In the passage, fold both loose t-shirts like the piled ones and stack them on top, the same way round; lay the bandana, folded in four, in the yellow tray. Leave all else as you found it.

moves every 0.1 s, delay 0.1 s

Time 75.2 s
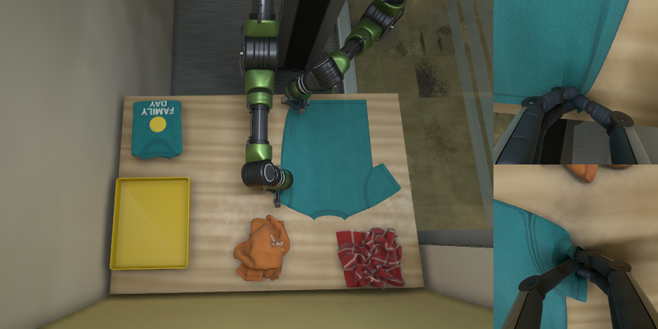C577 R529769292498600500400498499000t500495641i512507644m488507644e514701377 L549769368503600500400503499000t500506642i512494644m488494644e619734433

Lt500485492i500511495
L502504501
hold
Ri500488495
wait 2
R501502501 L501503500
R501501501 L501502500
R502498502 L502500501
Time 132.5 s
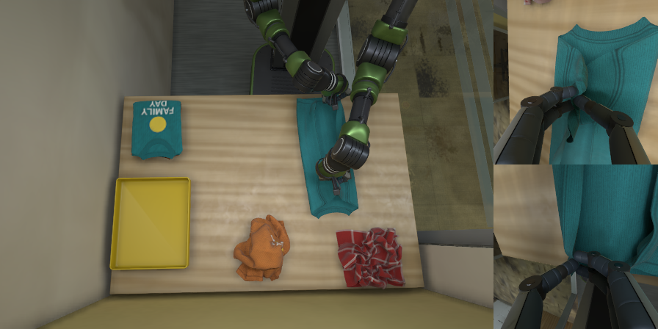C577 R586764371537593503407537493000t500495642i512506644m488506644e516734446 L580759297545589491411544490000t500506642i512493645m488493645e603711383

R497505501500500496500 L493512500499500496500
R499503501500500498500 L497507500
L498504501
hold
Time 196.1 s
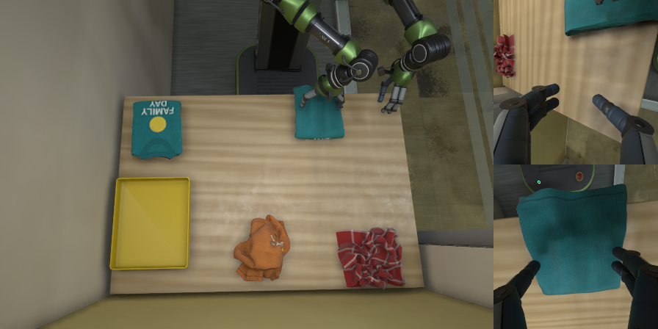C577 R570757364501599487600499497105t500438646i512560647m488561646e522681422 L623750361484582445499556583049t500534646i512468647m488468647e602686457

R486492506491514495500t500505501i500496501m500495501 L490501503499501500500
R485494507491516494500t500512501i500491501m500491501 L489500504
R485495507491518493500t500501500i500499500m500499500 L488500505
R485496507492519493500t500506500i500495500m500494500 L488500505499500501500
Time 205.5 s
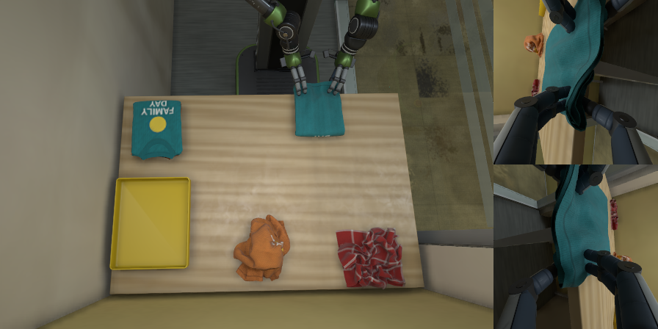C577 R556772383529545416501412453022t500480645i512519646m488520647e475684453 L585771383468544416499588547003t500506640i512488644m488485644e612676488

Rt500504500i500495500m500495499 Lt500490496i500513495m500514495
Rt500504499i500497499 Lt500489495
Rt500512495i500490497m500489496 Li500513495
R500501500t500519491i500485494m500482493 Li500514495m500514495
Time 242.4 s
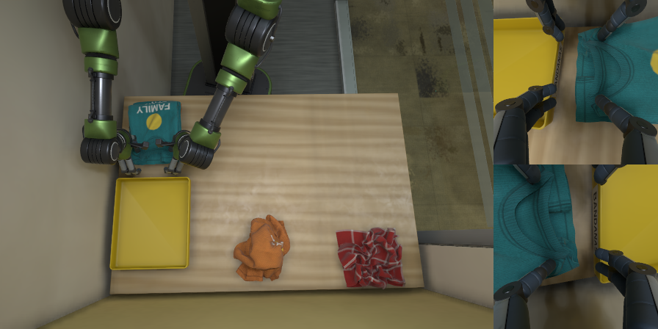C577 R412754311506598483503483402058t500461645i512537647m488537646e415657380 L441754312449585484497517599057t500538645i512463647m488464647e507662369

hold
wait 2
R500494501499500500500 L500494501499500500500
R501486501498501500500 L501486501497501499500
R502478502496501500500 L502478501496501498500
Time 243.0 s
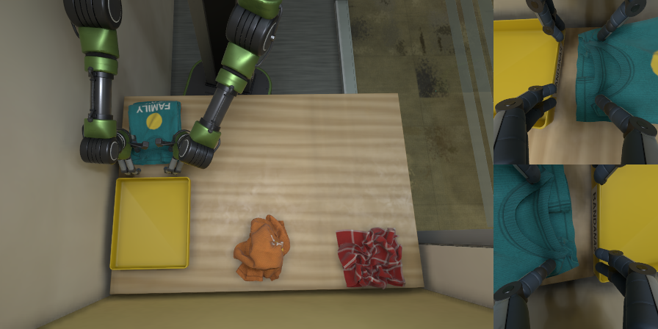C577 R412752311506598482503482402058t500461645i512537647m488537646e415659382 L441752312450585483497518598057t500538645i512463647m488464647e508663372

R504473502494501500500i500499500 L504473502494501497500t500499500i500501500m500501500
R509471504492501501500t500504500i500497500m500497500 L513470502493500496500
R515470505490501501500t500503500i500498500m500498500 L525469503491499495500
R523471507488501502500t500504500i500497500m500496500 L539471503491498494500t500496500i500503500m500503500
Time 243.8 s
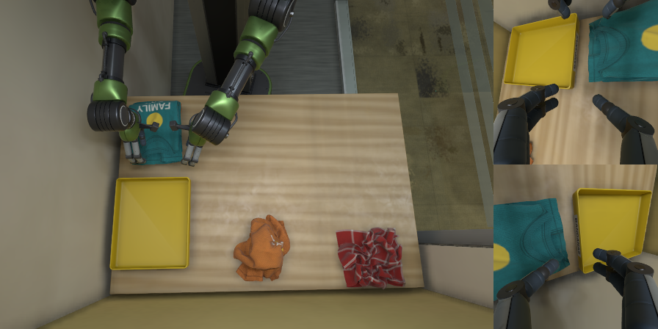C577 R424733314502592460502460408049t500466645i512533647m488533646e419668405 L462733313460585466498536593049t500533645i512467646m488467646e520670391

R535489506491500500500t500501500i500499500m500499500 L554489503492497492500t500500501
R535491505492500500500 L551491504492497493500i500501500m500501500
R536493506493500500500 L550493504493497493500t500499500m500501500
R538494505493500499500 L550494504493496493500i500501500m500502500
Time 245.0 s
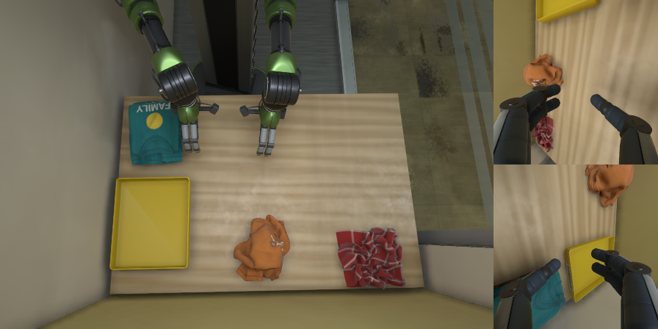C577 R468725318505579439502439421045t500469645i512531647m488531646e426669415 L520725316488579440499560580045t500531645i512469646m488469646e526669422

R522501501 L524500502
R512501501 L514501502499498498500
hold
L501501501
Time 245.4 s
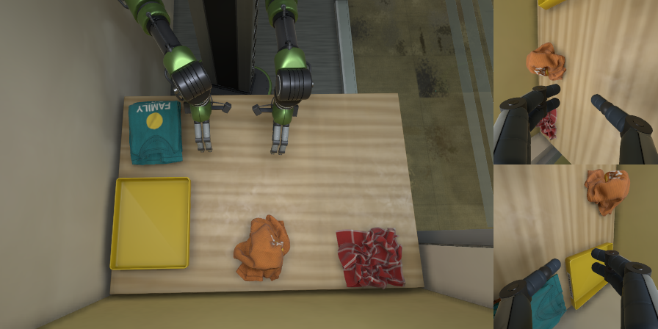C577 R474725318506579439501438421045t500469645i512531647m488531646e428669413 L527725317492579439499561579045t500532645i512469646m488469646e524669423

hold
hold
hold
B501501501
B506505511
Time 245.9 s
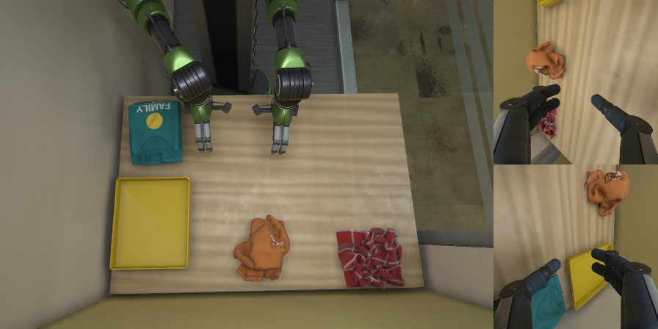C577 R474725319506579439501438421045t500469645i512531647m488531646e428669413 L527725317492579439499561579045t500532645i512469646m488469646e524669423

B514514527
B522524544
B528531556
B530532560
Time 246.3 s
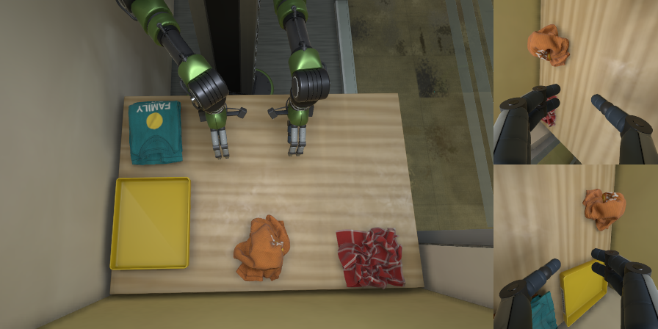C577 R490725311512578439509438422045t500469645i512531647m488531646e433669403 L543725315499578438491562578045t500532645i512469646m488469646e529669420

B528529555
B521522542
B512513525
hold
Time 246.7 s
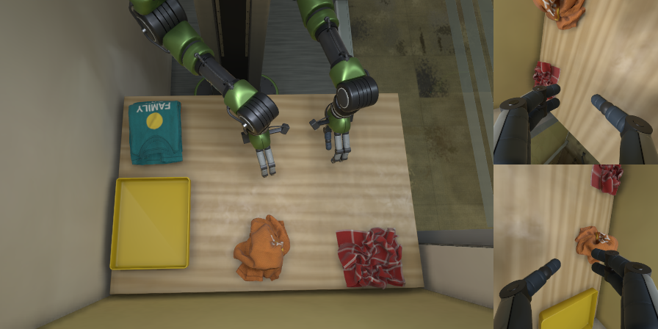C577 R521726300521579442521439424045t500469645i512531647m488531646e451669381 L572726311507579439479561576045t500532645i512469646m488469646e542669415

R496499504
hold
hold
hold
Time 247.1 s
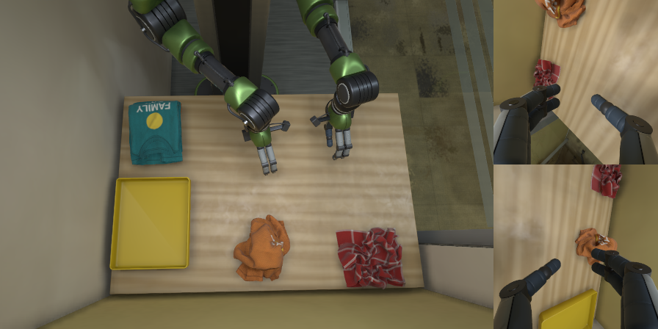C577 R519725302521579442521438424045t500469645i512531647m488531646e451669381 L570725313508578439479562576045t500532645i512469646m488469646e542669415

hold
hold
hold
hold
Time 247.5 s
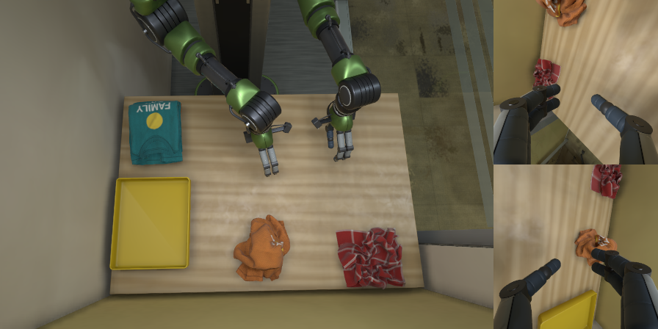C577 R520725301521579442521439424045t500469645i512531647m488531646e451669381 L571725312508579439479561576045t500532645i512469646m488469646e542669415

hold
hold
R497499496500500499500 L499499496500501501500
R492497491500499497500 L497497491501503502500
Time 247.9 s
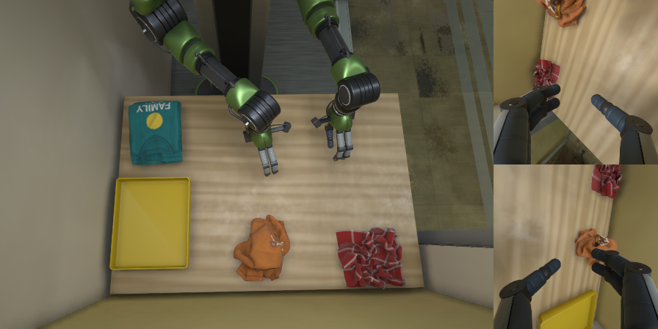C577 R520725301521579442521438424045t500469645i512531647m488531646e451669381 L571725312508579439479561576045t500532645i512469646m488469646e542669415

R486494484501498495500 L495494484501506504500
R481492478502498493500 L493491478502508506500
R476489471502498492500 L492489472502509507500
R474488467502497491500 L490487468502510508500
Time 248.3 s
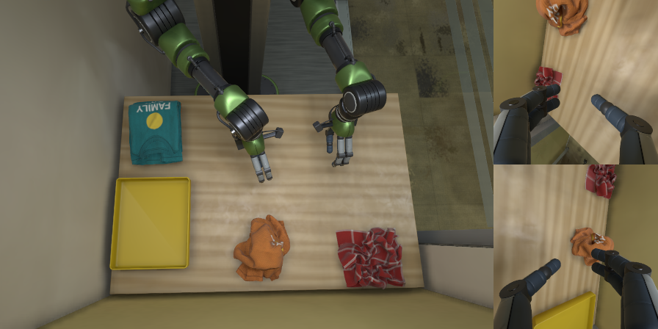C577 R515723295528578444518438423045t500469645i512531647m488531646e449669380 L569722306499580440481559578045t500532645i512469646m488469646e544670409

R472487465502497490500 L490486466501511509500
R471487466502497490500 L489486466501512509500
R471486466502497490500 L490486466500512509500
R471486465501497490500 L489486466500512509500
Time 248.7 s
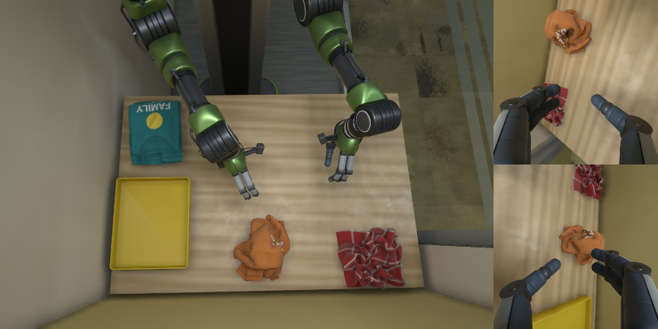C577 R504717280541575448513439422045t500469645i512531647m488531646e447668374 L565717292480580443487556582045t500532645i512469646m488469646e550671391

R471487465502497490500 L490486465500512510500
R471487465502497490500 L490486465499512510500
R471487465502497490500 L490486466499511510500
R471486466501497490500 L489487466498511509500
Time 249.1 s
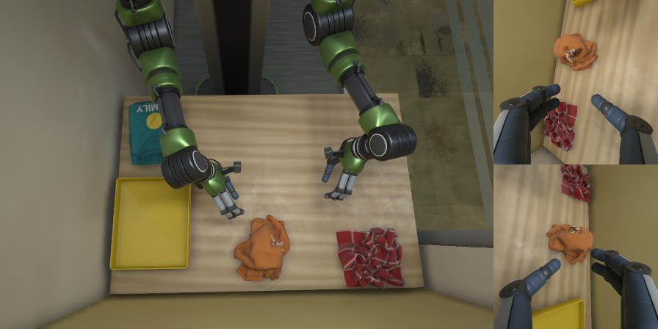C577 R495713269551571451509439421045t500469645i512531647m488531646e446667367 L561712281464576446492555583045t500532645i512469646m488469646e554669380

R471486466501497489500 L489487466498511509500
R472486466502497490500 L489487467497511510500
R474488468502498491500 L490487470497510509500
R477489472501498492500 L492489473497508508500
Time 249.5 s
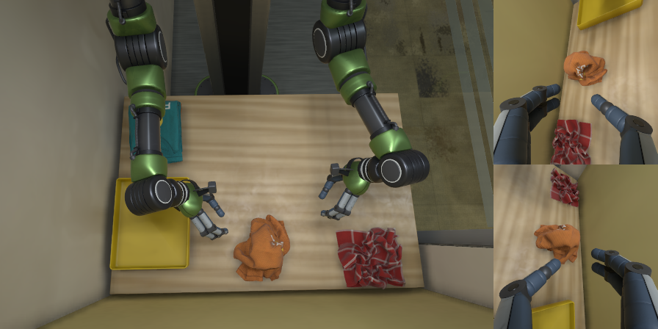C577 R485707256561565455504440420045t500469645i512531647m488531646e443662355 L557707269448570450497557582045t500532645i512469646m488469646e559665365

R482492479501498493500 L494491479498506506500
R486494486501499495500 L495494485498504505500
R492496493 L497496493
L498499498499501501500
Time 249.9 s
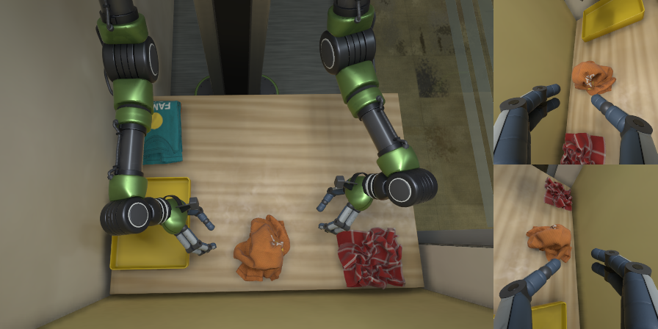C577 R479704248567560457501441419045t500469645i512531647m488531646e439657344 L554704261439564452498559581045t500532645i512469646m488469646e562661355

hold
L500500501
hold
hold
R500504501e500503499 L500504501e500502499
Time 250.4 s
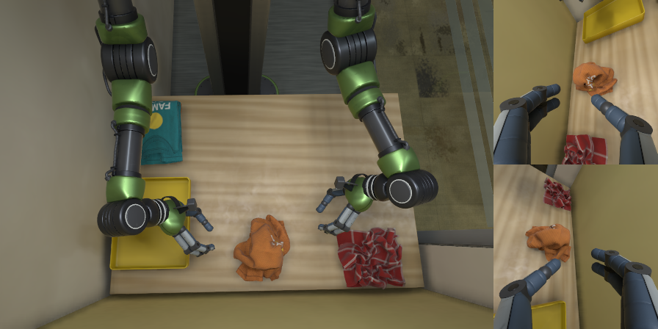C577 R479704248567560457501441419045t500469645i512531647m488531646e439657344 L554704261439564452499559581045t500532645i512469646m488469646e562661355

R500509501e500508499 L500509501e500508499
R500516501e500516499 L500516501e500515499
R500523501e500521499 L500522501e500521499
R499529501e500524499 L499529501e500524499
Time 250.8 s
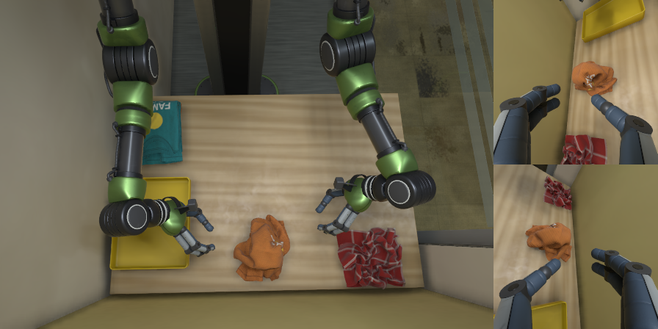C577 R479708248567560457501441419045t500469645i512531647m488531646e439661344 L554708261439564452499559581045t500532645i512469646m488469646e562665355

R499531501e500524499 L499531501e500525499
R499528501e500524499 L499529501e500524499
R500526501e500524499 L500526501e500524499
R500525501e500524499 L500525501e500524499
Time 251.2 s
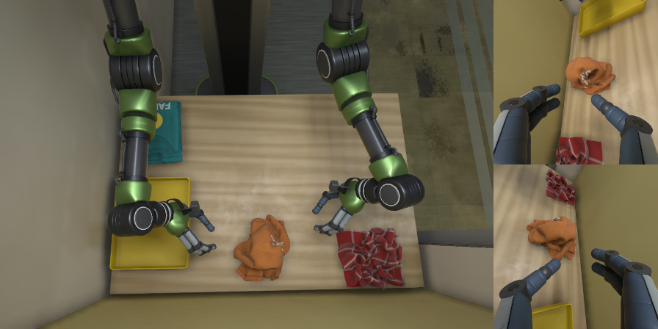C577 R479717248567560457501442419045t500469645i512531647m488531646e439668344 L554717260439564453499559581045t500532645i512469646m488469646e562672355

R500524501e500524499 L500524501e500524499
R500524501e500524499 L500524501e500524499
R500524501e500524499 L500524501e500524499
R500525501e500524499 L500525501e500524499
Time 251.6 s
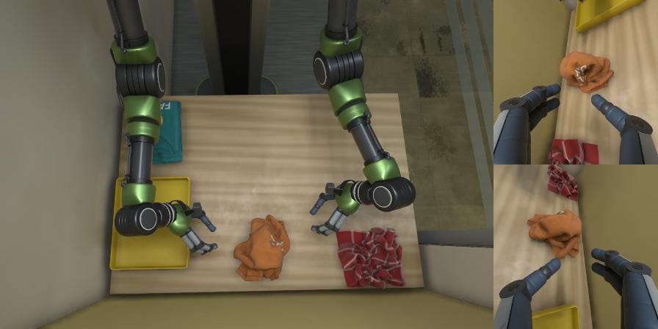C577 R479727248567560457501441419045t500469645i512531647m488531646e439679344 L554727261439564452499559581045t500532645i512469646m488469646e562683355

R500524501e500524499 L500524501e500524499
R500524501e500524499 L500524501e500524499
R499524501e500524499 L499524501e500524499
R499524501e500524499 L499524501e500524499
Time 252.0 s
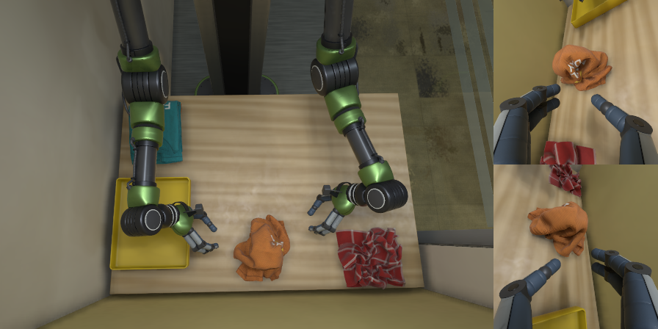C577 R479735248567560457501441419045t500469645i512531647m488531646e439686344 L554735261439564452499559581045t500532645i512469646m488469646e562689355

R499524501e500524499 L499524501e500524499
R500523501e500524499 L500523501e500524499
R500519501e500524499 L500519501e500524499
R500513501e500519499 L500513501e501518499
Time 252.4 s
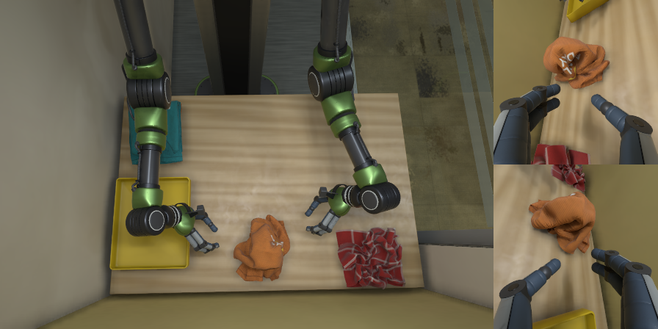C577 R479744248567560457501442419045t500469645i512531647m488531646e439697344 L554744261439564453499559581045t500532645i512469646m488469646e562700355

hold
hold
hold
hold
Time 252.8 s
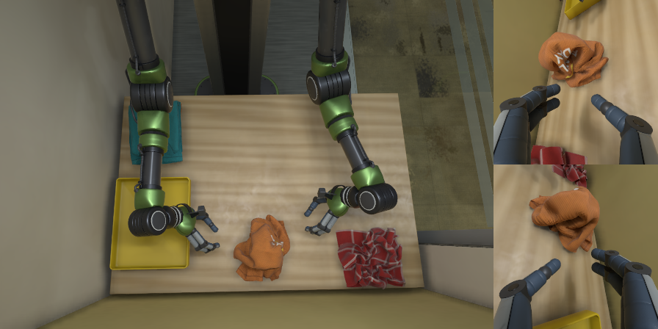C577 R479746248567560457501441419045t500469645i512531647m488531646e439699344 L554746261439564452499559581045t500532645i512469646m488469646e562703355

R501501499501501500500
R503501498502503501500i500499500
R505501496503505502500
R507501495505508502500
R509502494506510502500
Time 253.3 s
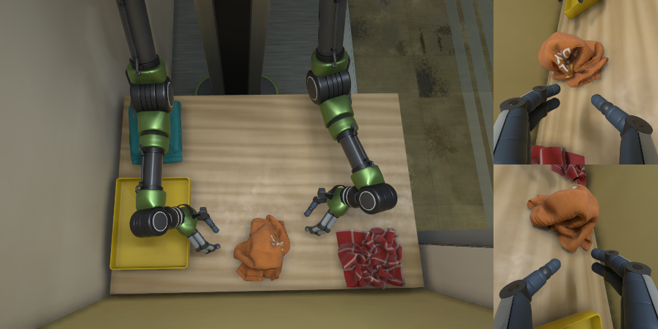C577 R480747247565563456498444417045t500469645i512531647m488531646e440698343 L554746261439564452499559581045t500532645i512469646m488469646e562703355

R510503493507512503500
R511505493508512503500m500499500
R510505492508513502500
R511506493507513502500
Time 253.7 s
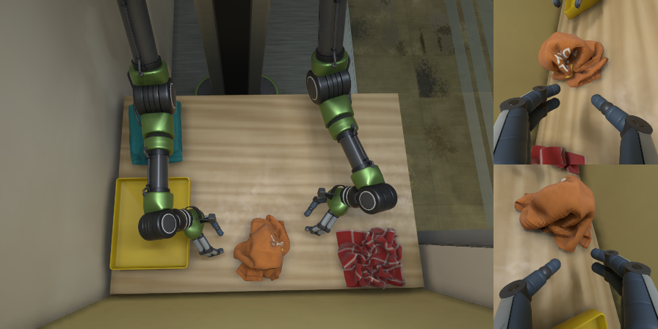C577 R483747245557568454489450414045t500469645i512530647m488531646e442697341 L554746261439564452499559581045t500532645i512469646m488469646e562703355

R511506493507513502500i500499500
R511507493507514502500t500501500
R511507493507514501500
R510508493507515501500
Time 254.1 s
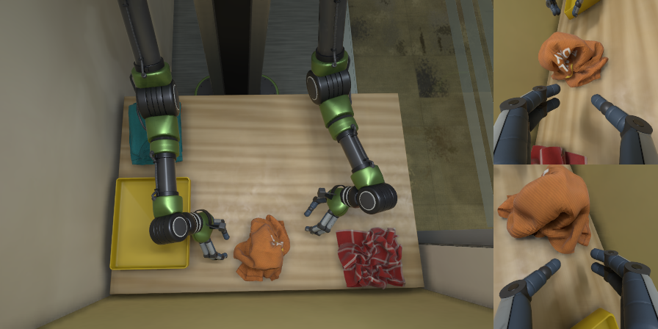C577 R487750241546574451474459413044t500469645i512530647m488530646e446695338 L554746261439564452499559581045t500532645i512469646m488469646e562703355

R511509494507515501500i500499500
R511510494507516501500m500499500
R512511494507517500500
R512513494507517500500
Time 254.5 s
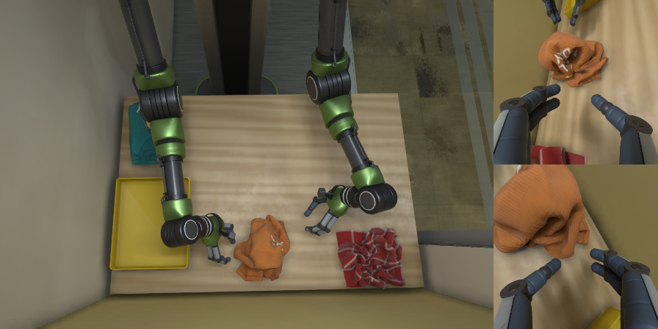C577 R491753238535579450458466416043t500470645i512529647m488530646e449692335 L554747261439564452499559581045t500532645i512469646m488469646e562703355

R511515494506516500500
R510517494504511500500
R509519494502507500500
R508519494
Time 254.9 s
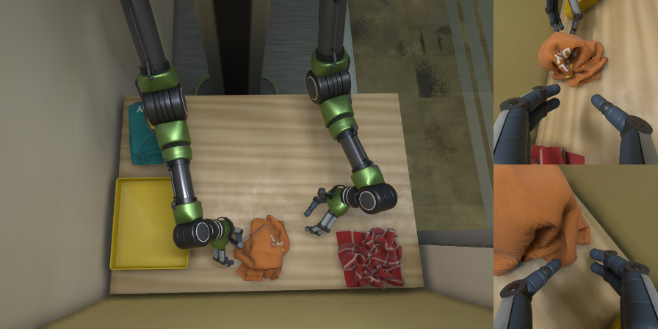C577 R495758236527583451444472422042t500470645i512529647m488529646e452690333 L554747261439564452499559581045t500532645i512469646m488469646e562703355

R507519495
R505516496
R503513498
hold
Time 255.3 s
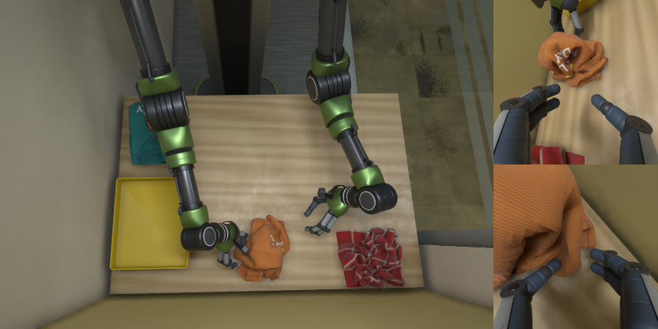C577 R497765234526583451442472423042t500470645i512529647m488529646e454684327 L554747261439564452499559581045t500532645i512469646m488469646e562703355

R500504501
R500501501
hold
hold
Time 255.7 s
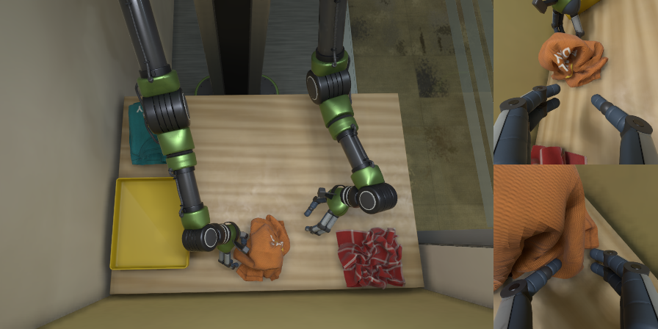C577 R498766234526583451442472423042t500470645i512529647m488529646e455681325 L554746261439564452499559581045t500532645i512469646m488469646e562703355

hold
Rt500499501
Ri500499500
Rt500500501m500499500
Rt500501500
R500502501t500502500i500498500
Rt500506498i500495499m500496499
R500502500500500500500t500502500i500499500m500499500
Rt500507498i500495499m500494499
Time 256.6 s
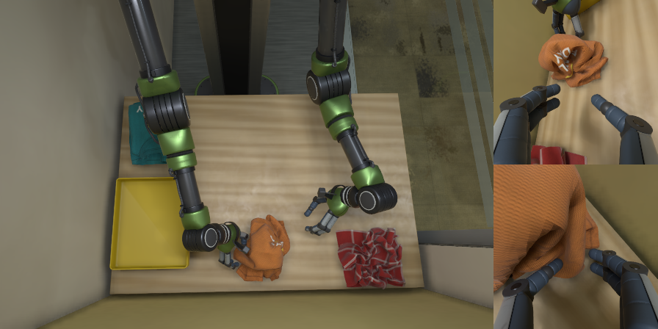C577 R498767234526583451442472423037t500473645i512527647m488528646e455681325 L554747261439564452499559581045t500532645i512469646m488469646e562703355

R499501500t500501501i500497501m500497501
R499502501501500500500t500502501i500496501m500496501
Rt500501501i500497500m500496500
Rt500506499i500495499m500495499
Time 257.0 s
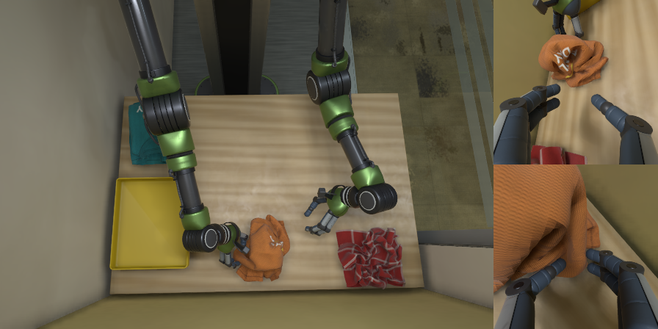C577 R498767234526583451442473423029t500477645i512523647m488524647e455680324 L554747261439564452499559581045t500532645i512469646m488469646e562703355

Rt500515495i500488496m500488497
R500502501t500522490i500482493m500483494
Rt500519491i500484494m500484494
R500501501500500499500t500510496i500490497m500490497
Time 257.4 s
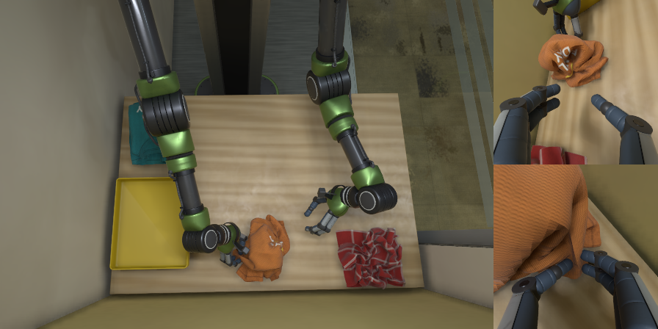C577 R498767234526584452442473423004t500491641i512512644m488513644e455679323 L554747261439564452499559581045t500532645i512469646m488469646e562703355

R500500501
Rt500507498
Rt500507498i500493498m500493498
Rt500508497i500492497m500492497
Rt500509497i500490497m500491497
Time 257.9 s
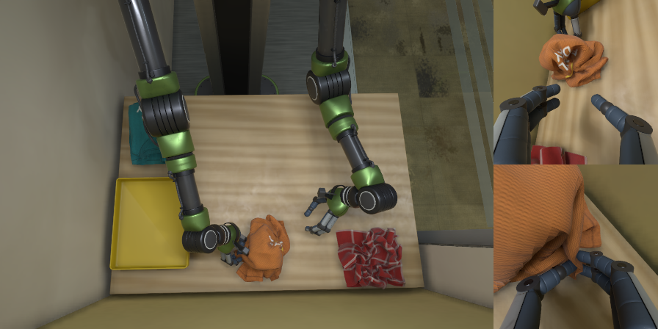C577 R498768234526584452442474423000t500494641i512509644m488510644e455678322 L554747261439564452499559581045t500532645i512469646m488469646e562703355

Rt500511495i500489496m500489496
Rt500512494i500488495m500488495
Rt500513494i500487495m500487495
hold
hold
Rt500514493i500487494m500487494
Ri500486494m500486494
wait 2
L500500501
R499497501e500495498 L500497501e500496499
R499492501e500489498 L500491501e500491499
R500485501e501482499 L499484501e500484499
R500478501e500479500 L499479501e500478499
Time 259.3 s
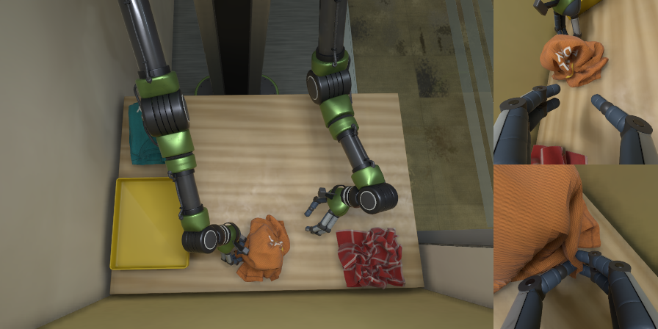C577 R498766234527584452442474423000t500495642i512508645m488509645e455677322 L555745261439564452499559581045t500532645i512469646m488469646e562702355

R500472501e500480503 L499473501e500475498
R499469502e499483506 L500470501e501474498
R499471502e499480504 L500471501e501474498
R499474501e500475500 L500474501e500474499
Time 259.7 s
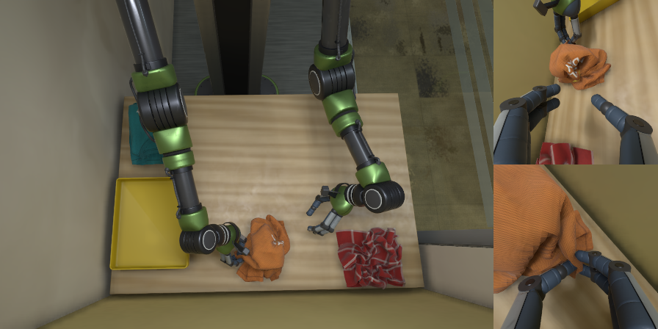C577 R498756234526584452442474423000t500495642i512508645m488509645e455669324 L554735261439564453499559581045t500532645i512469646m488469646e562691355

R500475501e500473499 L499475501e500474499
R500475501e501473499 L499476501e500474499
R500474501e500473499 L499475501e500474499
R499474501e500473499 L500475501e501474498
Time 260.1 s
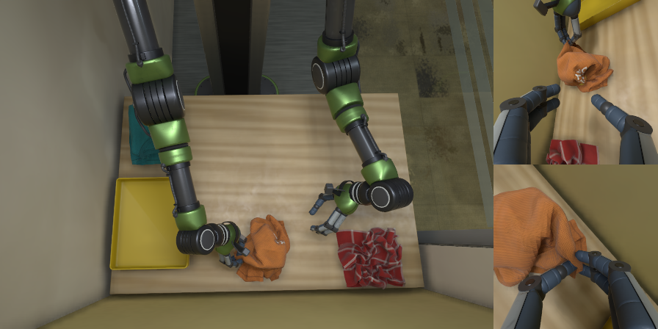C577 R498748234526584452442474423000t500495642i512508645m488509645e455662324 L554726261439564452499559581045t500532645i512469646m488469646e562685355

R499474501e500473499 L500474501e501474498
R499475501e500473499 L500475501e501474498
R500476501e501473499 L499475501e500474499
R500475501e500474499 L499475501e500474499
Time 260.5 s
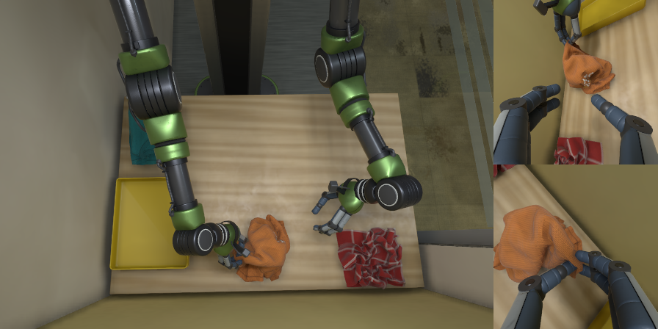C577 R498737234526584452442474423000t500495642i512508645m488509645e455650324 L555716261439564453499559581045t500532645i512469646m488469646e562673355

R500474501e500474499 L499475501e500474499
R499474501e500474500 L500475501e501474498
R499476502e500473499 L500476501e501474498
R499477502e501471497 L500477501e501474499
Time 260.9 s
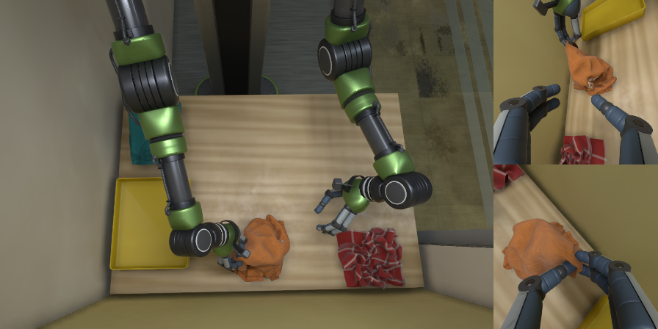C577 R498729233526584452442474423000t500495642i512508645m488509645e455644324 L554708261439564453499559581045t500532645i512469646m488469646e562666355

R500480501e502466494 L499480501e500474499
R500484501e502469492 L499485501e500478499
Re501480494 L499492502
hold
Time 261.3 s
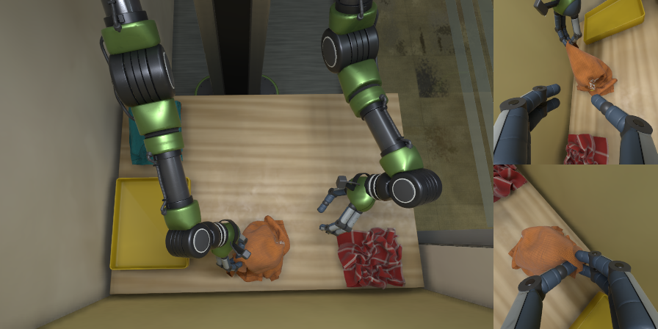C577 R498721234526584452442474423000t500495642i512508645m488509645e455633323 L554700260439564452499559581045t500532645i512469646m488469646e562657355

R499499501
hold
R499499501
hold
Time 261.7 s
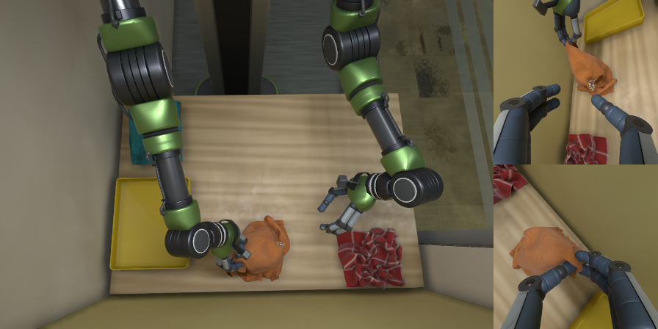C577 R498721233526584452442474423000t500495642i512508645m488509645e455631322 L554700261439564452499559581045t500532645i512469646m488469646e562656355

hold
hold
hold
hold
